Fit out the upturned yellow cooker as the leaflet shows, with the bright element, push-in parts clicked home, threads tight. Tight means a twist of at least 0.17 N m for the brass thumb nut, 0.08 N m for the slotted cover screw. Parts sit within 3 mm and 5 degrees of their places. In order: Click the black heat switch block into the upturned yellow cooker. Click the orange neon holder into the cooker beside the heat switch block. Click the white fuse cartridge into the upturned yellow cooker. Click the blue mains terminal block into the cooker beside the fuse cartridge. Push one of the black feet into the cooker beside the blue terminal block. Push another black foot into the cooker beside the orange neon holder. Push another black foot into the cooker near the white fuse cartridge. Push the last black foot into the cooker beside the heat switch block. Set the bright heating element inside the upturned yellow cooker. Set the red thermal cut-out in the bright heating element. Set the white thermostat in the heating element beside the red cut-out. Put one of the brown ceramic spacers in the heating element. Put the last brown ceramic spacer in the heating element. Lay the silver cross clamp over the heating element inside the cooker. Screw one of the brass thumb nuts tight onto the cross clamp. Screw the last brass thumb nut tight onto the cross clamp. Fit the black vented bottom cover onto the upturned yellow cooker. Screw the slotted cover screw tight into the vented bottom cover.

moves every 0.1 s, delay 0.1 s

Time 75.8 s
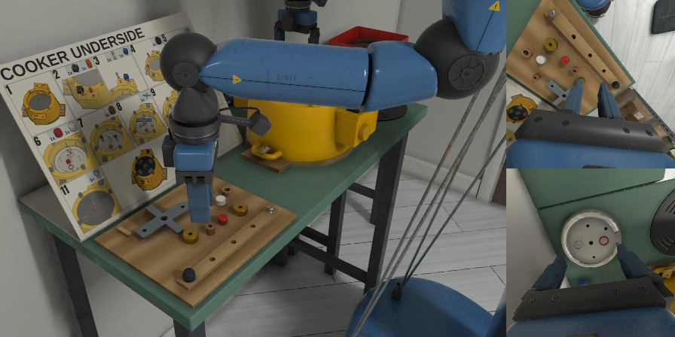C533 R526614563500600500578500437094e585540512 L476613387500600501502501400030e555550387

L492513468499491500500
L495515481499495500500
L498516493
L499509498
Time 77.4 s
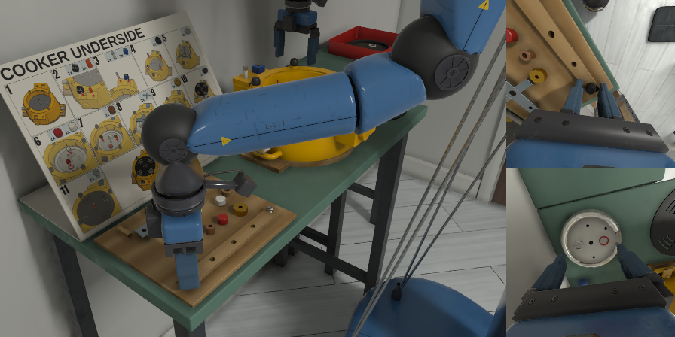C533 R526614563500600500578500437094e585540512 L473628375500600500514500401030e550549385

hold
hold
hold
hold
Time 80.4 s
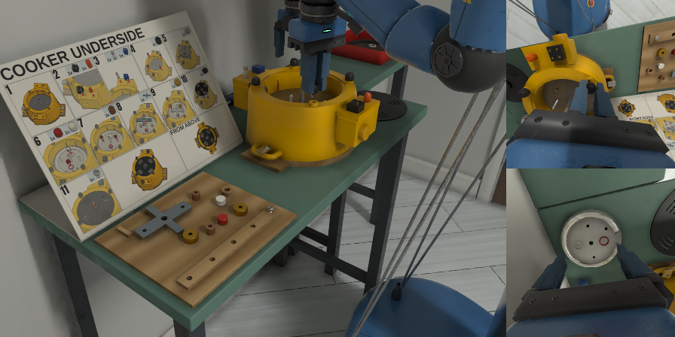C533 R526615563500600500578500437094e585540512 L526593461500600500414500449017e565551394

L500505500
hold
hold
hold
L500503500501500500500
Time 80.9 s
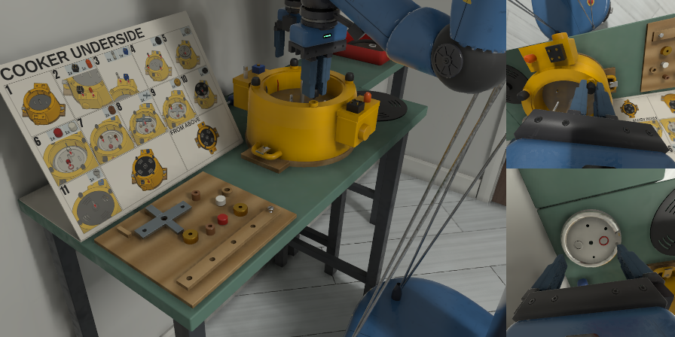C533 R526615563500600500578500437094e585540512 L526594462500600500414500449017e565551393

L500505500502500501500
L500506499
L500506500
L500504500
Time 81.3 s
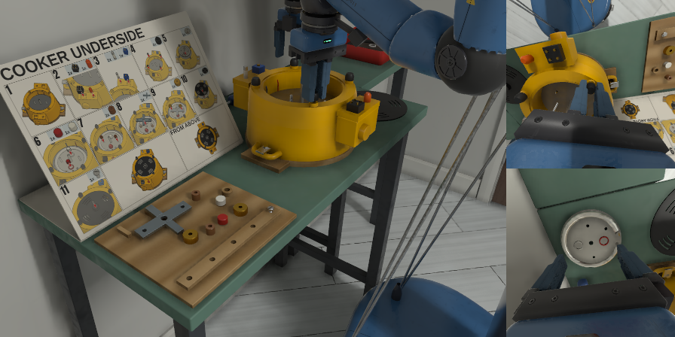C533 R526614563500600500578500437094e585540512 L526597461499600502414500449017e566551392

hold
hold
L500504500
L500507500
L500511500
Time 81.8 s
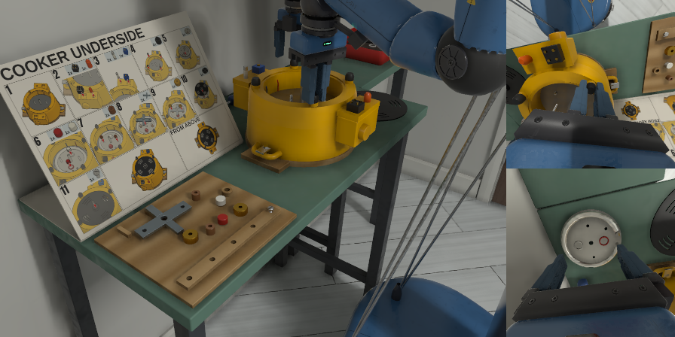C533 R526614563500600500578500437094e585540512 L526597461499600502414500449017e566551392

L500513500
L500513500
hold
hold
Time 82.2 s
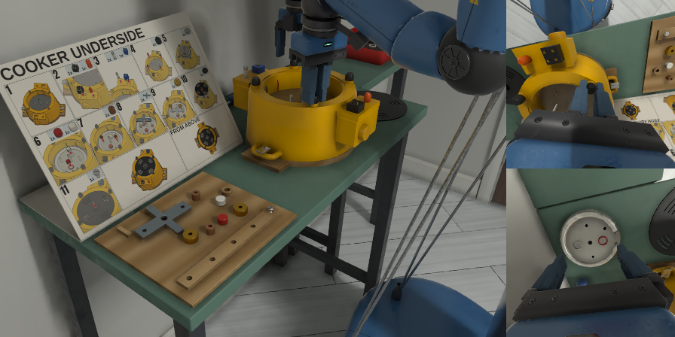C533 R526614563500600500578500437094e585540512 L526598461498600502414499449017e566551392

L500506500
L500500500
L500499500
hold
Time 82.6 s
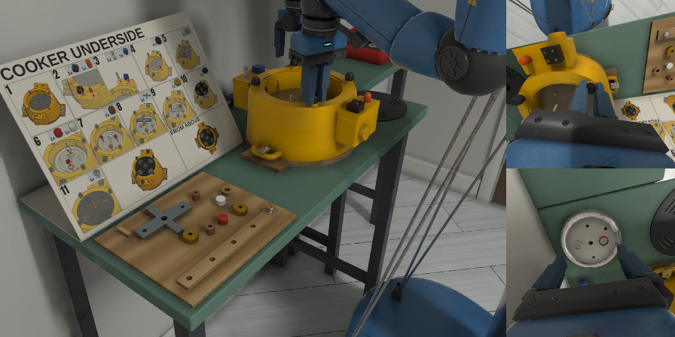C533 R525615563500600500578500437094e585541512 L526598461499600501414500450017e566551392

hold
hold
L500500500500500500510
hold
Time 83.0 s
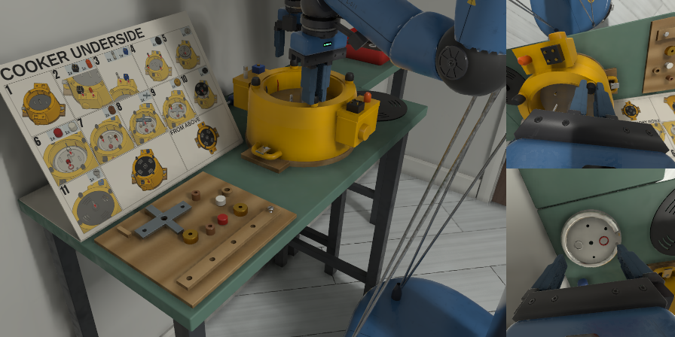C533 R526614563500600500578500437094e585541512 L526598461499600502414500450017e566551392

hold
hold
R500501500 L500498500
R501508499 L499489499
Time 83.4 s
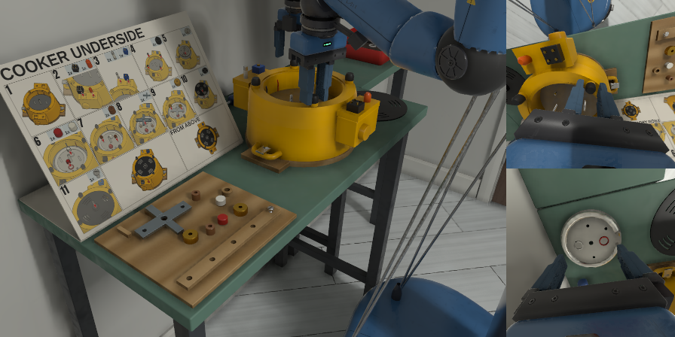C533 R526615563500600500578500437094e585540512 L526597461499600502414500450027e566551392

R501516499500499500500 L496480496500498500500
R501521500 L487484484500489500500
R500523500 L478495472500479499500
R500522500 L473507465500473499500
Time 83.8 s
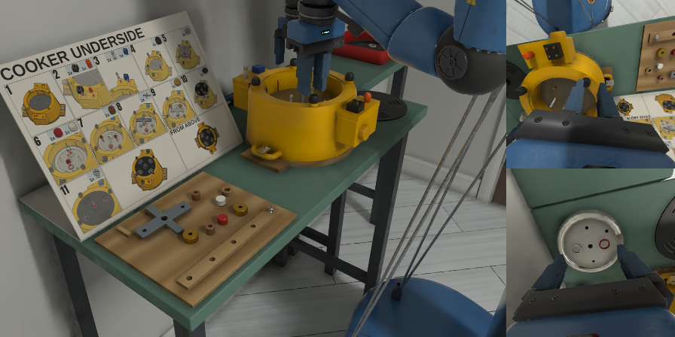C533 R526622563500600500578500438094e583539513 L521591457499600502420500440027e566551390

R500519499 L472515463499471500500
R500513500 L472519463499471500500
R500509500500500500460 L472521463499471500503
R500505501500500500460 L472522463500471500500
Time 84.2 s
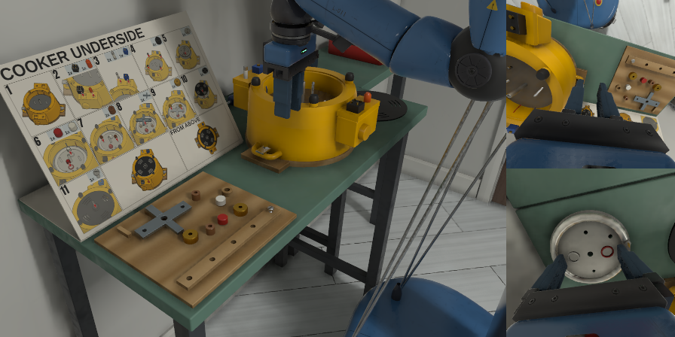C533 R526630563500600500578500438094e580537516 L509598440500600501454501411027e569551387

R500501500500500500460 L471522464500471500500
R501500500501500500460 L471522463499471500500
R500499500501500500490 L471521463499472500500
R500500500500500500490 L471521463499472501500
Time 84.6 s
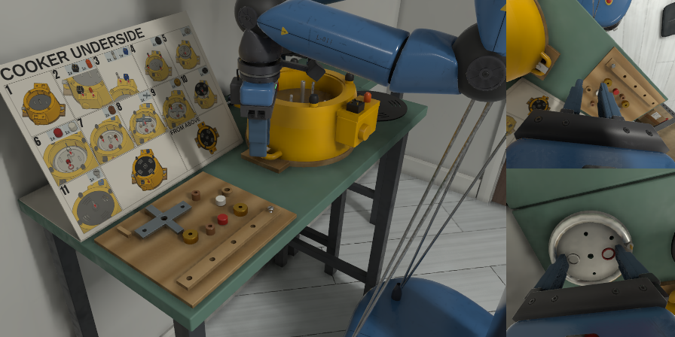C533 R526631563500600500578500438087e580537516 L496608424500600501496501400030e567551388

R500500500500500500490 L472521465499472501500
L477519472499476500500
L484518479500482500500
L491518488500490501500
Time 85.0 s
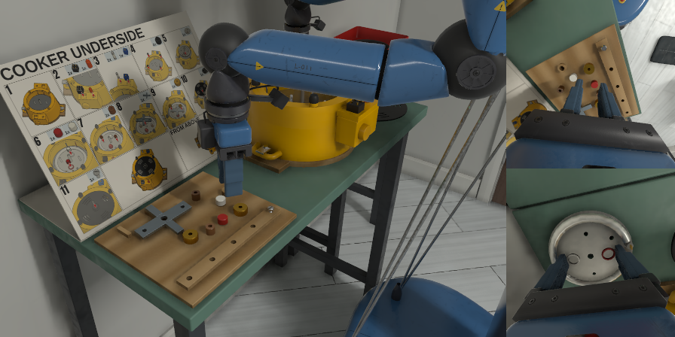C533 R526631563501600500578500438087e580537516 L485617410500600500534500406030e561551389

L496517495
L499509499
L500502500
hold
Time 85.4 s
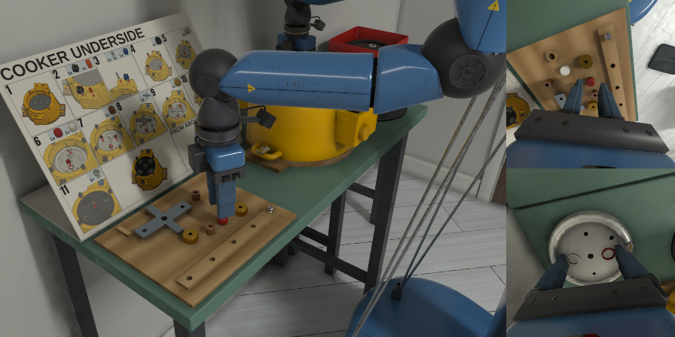C533 R526631563501600500578500438087e580537516 L483622408500600500539500408030e560551389

hold
R500495500
R500489499
R499477493
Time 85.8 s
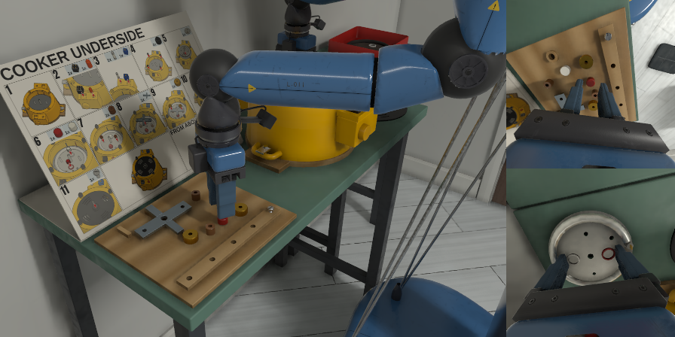C533 R526629563500600500578500438087e581538515 L483622408499600500539500408030e560551389

R499466486
R500461476
R500460468
R499460464
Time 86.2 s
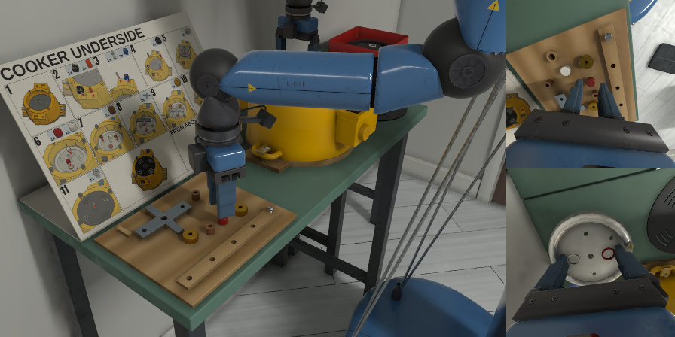C533 R526613553500600501578500438087e589544505 L483622408499600500539500408030e560551389

R498460464
R498461464
R499463463
R499470459
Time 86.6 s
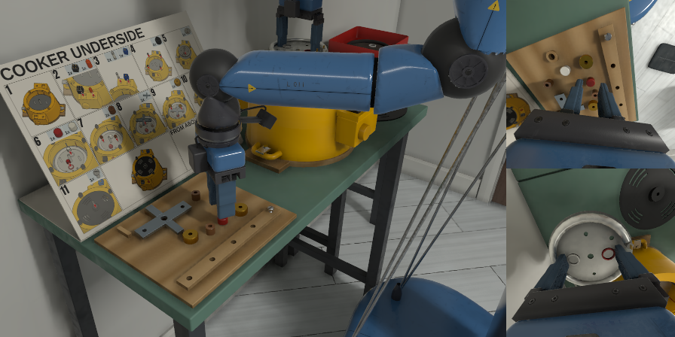C533 R525594535500600501578500438087e594547497 L483622408500600500539500408030e560551389

R498478454
R498488450
R498496448
R498499447
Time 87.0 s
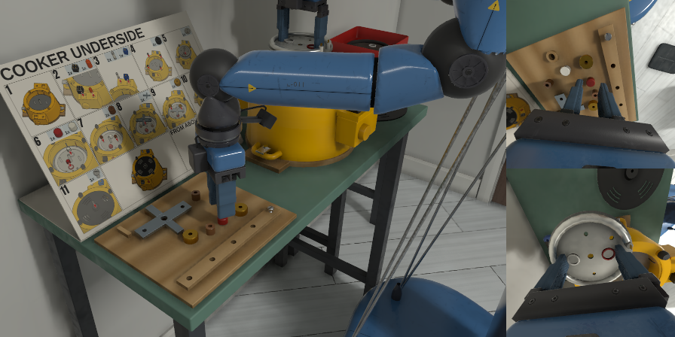C533 R524590516500600501578500438087e598549490 L483622408499600500539500408030e560551389

R498500446
R497500447
R498500450
R499505462
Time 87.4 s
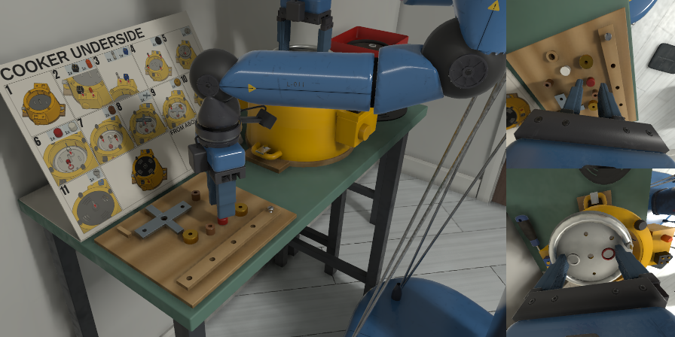C533 R523590493500600501578500438087e601550485 L483622408499600500539500408030e560551389

R499510475
R499511488
R499509497
hold
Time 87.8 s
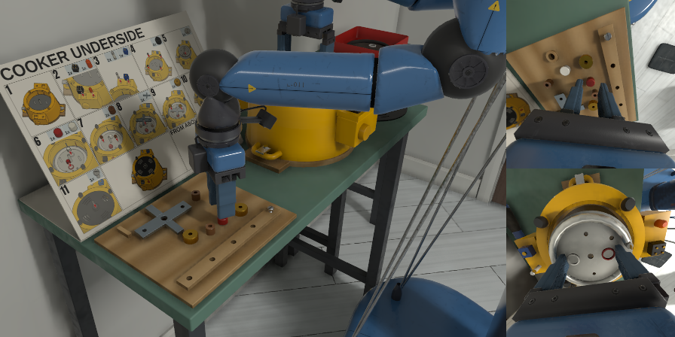C533 R523595486501600500578500438087e601550484 L483622408499600500539500408030e560551389

R500500500
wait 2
R501500500
R501503500
R501504500
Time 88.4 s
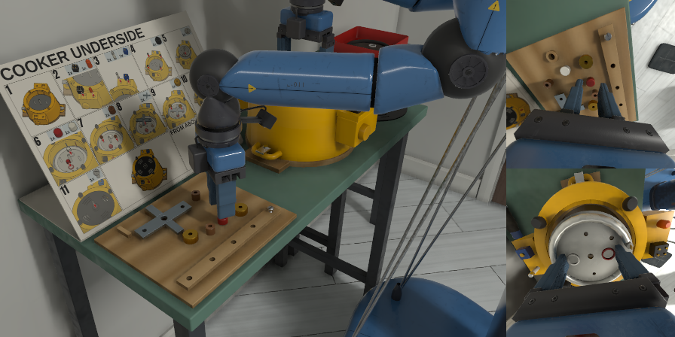C533 R523595486500600500578500438087e602550484 L483622408499600500539500408030e560551389

R501504500
R501504500500499500500
R500504500
R500504499
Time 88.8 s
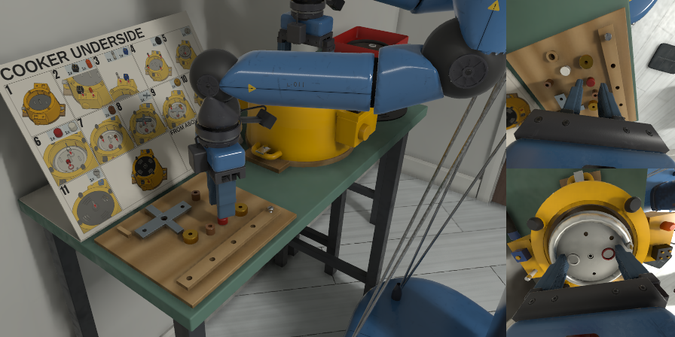C533 R523598486501600500579500439087e602550484 L483622408499600500539500408030e560551389

R500504499
R500504500
R500504500
R500504500
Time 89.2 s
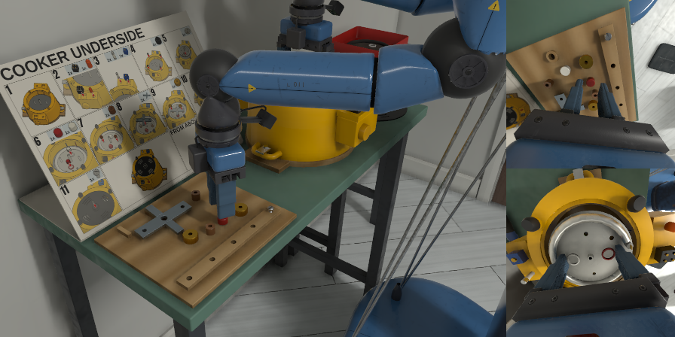C533 R523600486501600500579500439087e602550484 L483622408499600500539500408030e560551389

R501504500
R501503500
R500503500
R500504500
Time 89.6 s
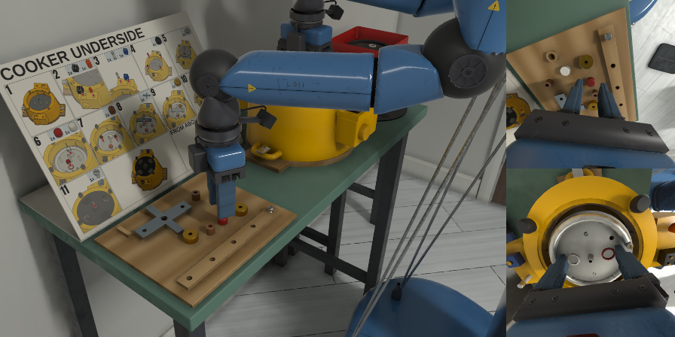C533 R523602486500600500579500439087e603550484 L483622408499600500539500408030e560551389

R500504500
R500504500
R500504500
R501504500
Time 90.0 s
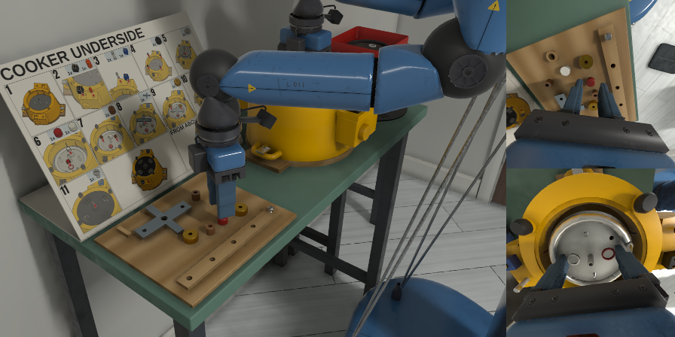C533 R523605486500600500579500439087e603550484 L483622408499600500539500408030e560551389

R501504500
R500503500
R500503499
R500504499
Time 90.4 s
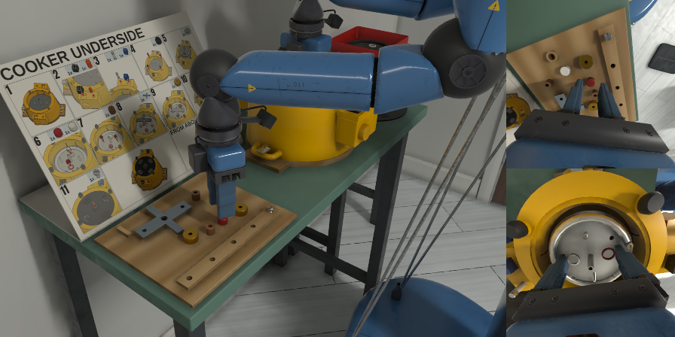C533 R523607486500600500579500439087e603550484 L483622408499600500539500408030e560551389

R500504500
R500504500
R500504500
R500503500
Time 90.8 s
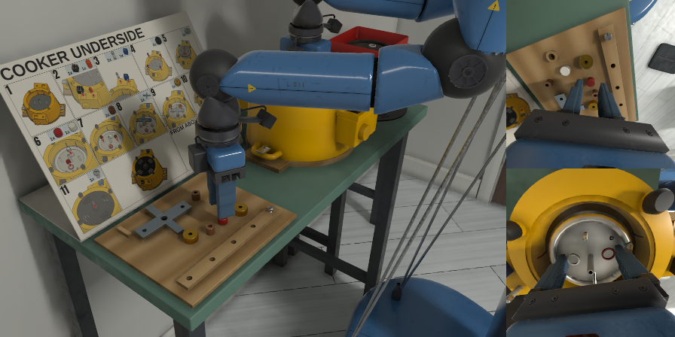C533 R523609486500600500579500439087e603550484 L483622408499600500539500408030e560551389

hold
R501501500
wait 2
R500500500
R500500499500500500510
hold
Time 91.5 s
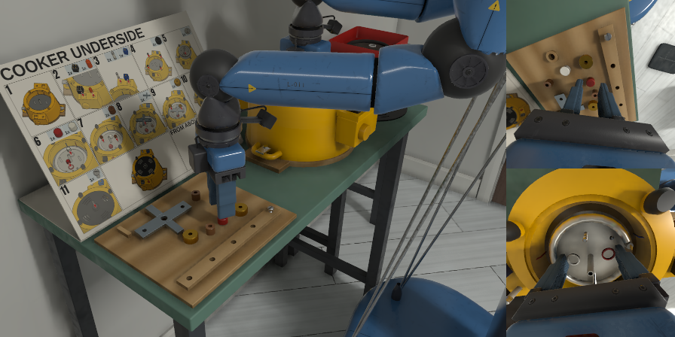C533 R523609486500600500579500439087e603550484 L483622408499600500539500408030e560551389

hold
hold
R500497500 L500501500
R501487500 L500508500
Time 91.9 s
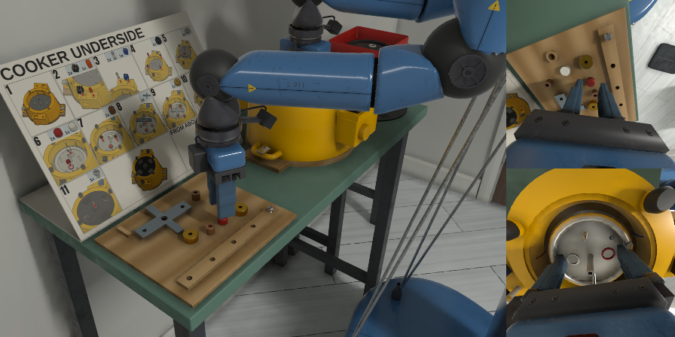C533 R523609486500600500579500439094e603550484 L483623408499600500539500408030e560551389

R501475501 L500514500
R504464504500502500500 L500514500
R509459509500506500489 L500511500500500500470
R522471519500513500500
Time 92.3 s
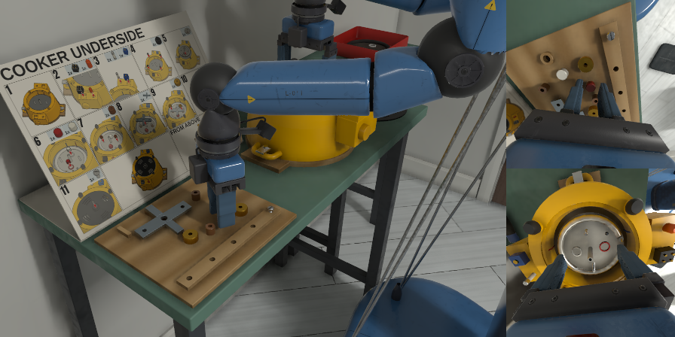C533 R525595488500600500576500435094e604550484 L483628408500600500539500408030e559551390

R535487530500520500480
R541497535500523500500
R541500535500523500485
R541504535500523499500 L500500500
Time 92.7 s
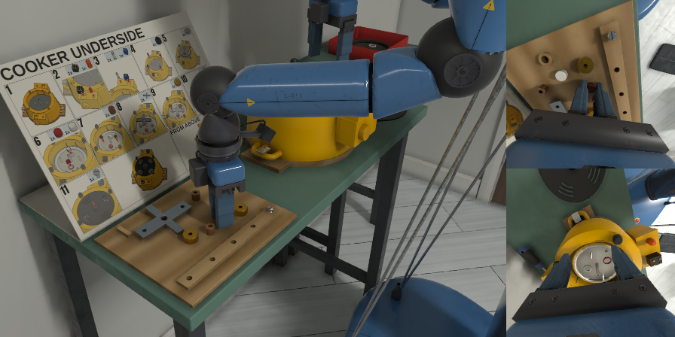C533 R542591502499600499552500414065e617551484 L483628408500600500539500408016e559551390

R540509534500523499492
R538516533501523500500
R536523532501523500491 L500500500
R535527531501523499500
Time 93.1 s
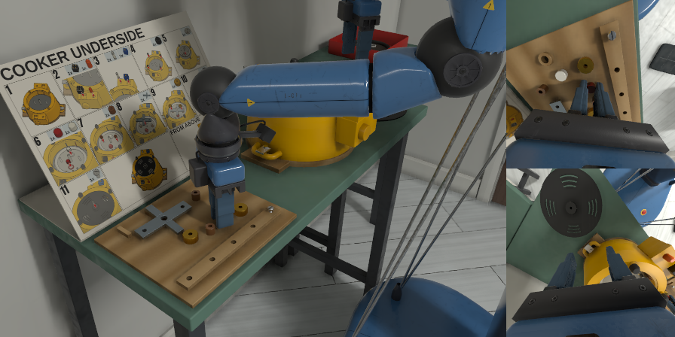C533 R558598516499600499519499402048e628550478 L483629408500600500539500408016e559551390

R534528529501523499494
R528527524501520499500
R520525518501515500500
R512522510501508500500
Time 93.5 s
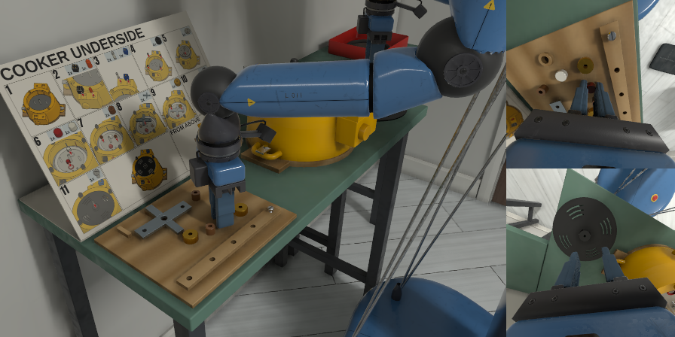C533 R570609527499600500490500401042e629549472 L483629408500600500539500408016e559551390

R505518504
R502511501
hold
R500500500
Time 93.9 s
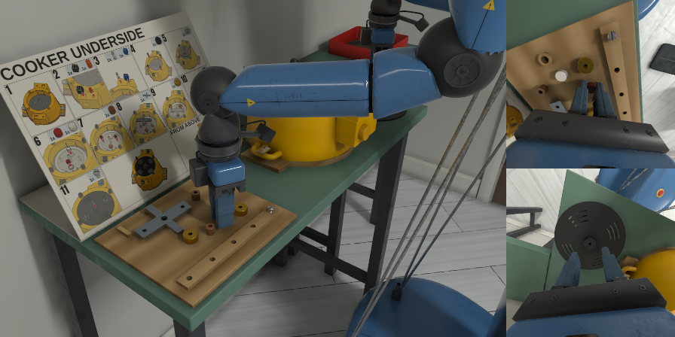C533 R572614528500600500488500401042e629549472 L483629408500600500539500408016e559551390

hold
L500499500
L500495500
L501490501500501500500
L503479505500503500500
L508470512500507500500
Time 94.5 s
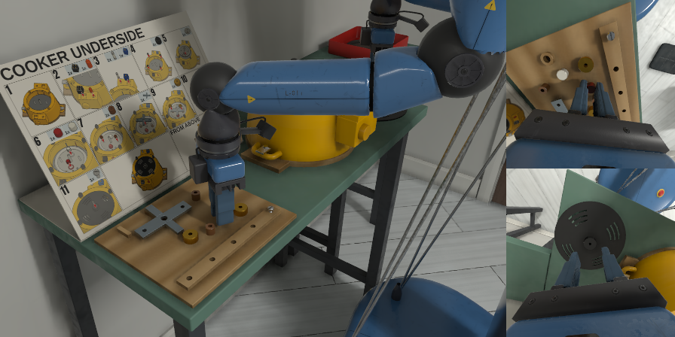C533 R572614528500600500488500401042e629549472 L484625409500600500538500408016e560551390

L515470524500515499500
L521475534500522499500
L524477538500525500500
L524477539500525500500
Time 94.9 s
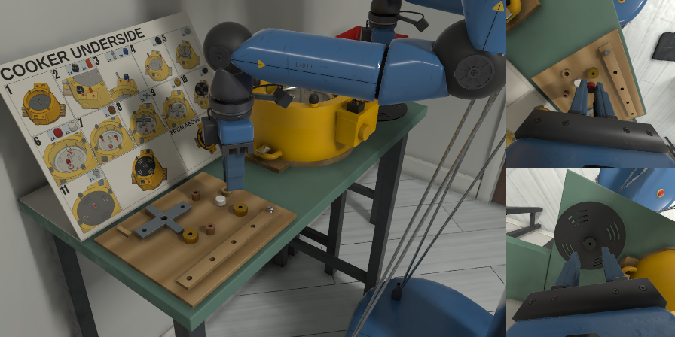C533 R572614528500600500488500401042e629549472 L491613420500600500513500401016e565551389

L525477539500525499500
L525477539500525499500
L524477540501525499500
L524477540501525499500
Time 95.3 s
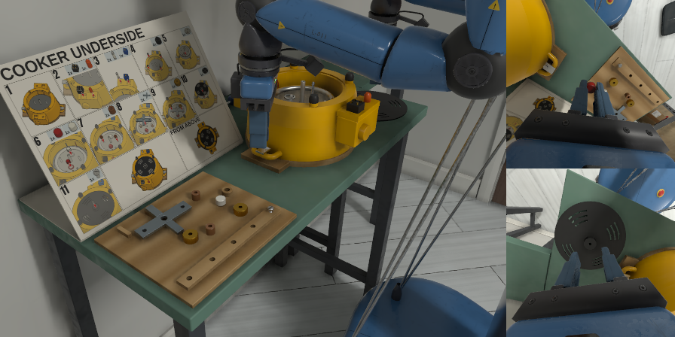C533 R572614528500600500488500401042e629549472 L502603438499600499475499403016e565551390

L525477539500525500500
L524478540500525500500
L525481541500525499500
L526486542500526499500
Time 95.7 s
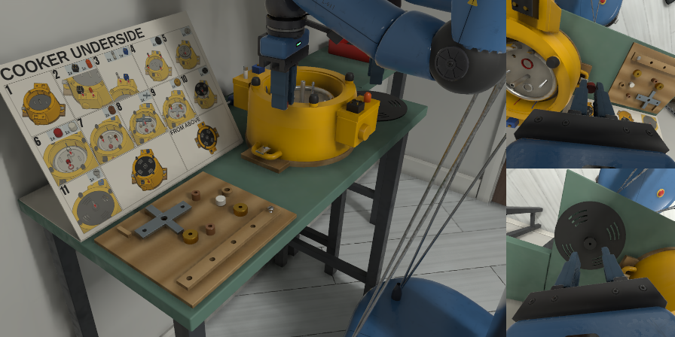C533 R572614528500600500488500401042e629549472 L513593455499600499441499419016e562550396

L527493543500526499500
L526499543501525499500
L524505539501523500500
L520510533501520500500
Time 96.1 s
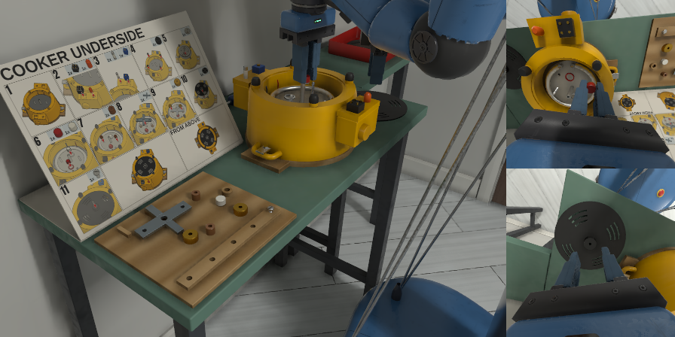C533 R572614528500600500488500401042e629549472 L524591474500600500415500448016e560549405

L512517520501512500500
L505522509
L502524503
L500522500
